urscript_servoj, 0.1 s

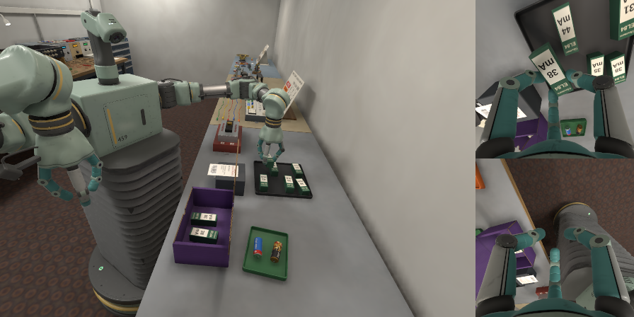R joints 121 62 -86 124 -110 134 33, 340 -290 238, 0 1 -100, -97 26 0, 36, tips 0 -26 146, 22 13 147, -22 13 146. L joints 96 51 -89 96 -125 117 49, 515 303 101, 1 0 -100, 73 68 0, 33, tips 0 28 147, 19 -13 145, -18 -14 145. Torso joints 256. Base. Camera 797 -433 576, -42 74 -53, 84 53 7
servoj([2.1049, 1.0784, -1.5070, 2.1700, -1.9154, 2.3415, 0.5705]) # right
rq_move(191) # right
set_thumb([0.000, -0.026, 0.146]) # right
set_index([0.022, 0.013, 0.147]) # right
set_middle([-0.022, 0.013, 0.146]) # right
servoj([1.6838, 0.8817, -1.5525, 1.6703, -2.1798, 2.0417, 0.8540]) # left
rq_move(196) # left
set_thumb([0.000, 0.028, 0.147]) # left
set_index([0.019, -0.013, 0.145]) # left
set_middle([-0.018, -0.014, 0.145]) # left
set_torso([0.256])
set_base([0.000, 0.000, 0.0000])

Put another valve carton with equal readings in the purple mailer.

rq_move(190) # right
set_index([0.023, 0.013, 0.147]) # right
set_middle([-0.023, 0.013, 0.147]) # right
servoj([1.6650, 0.8508, -1.4804, 1.8513, -2.1899, 2.1117, 1.2069]) # left
rq_move(222) # left
set_thumb([0.000, 0.018, 0.144]) # left
set_index([0.014, -0.008, 0.142]) # left
set_middle([-0.013, -0.007, 0.143]) # left
set_base([0.000, 0.000, 0.0001])
